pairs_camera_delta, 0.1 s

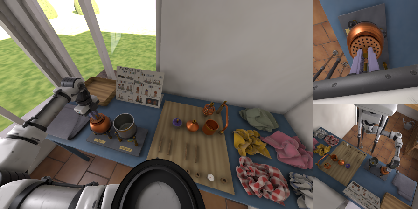R -360 69 620, 0 68 73, 27 -70 66, 11. Base. Camera 704, 0 -68 -74

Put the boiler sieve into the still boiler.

position x=+0 y=+6 z=+7 rotation rx=+0.1 ry=+0.0 rz=+0.0 grip=-11 | base forward=+0 left=+0 turn_left=+0.0
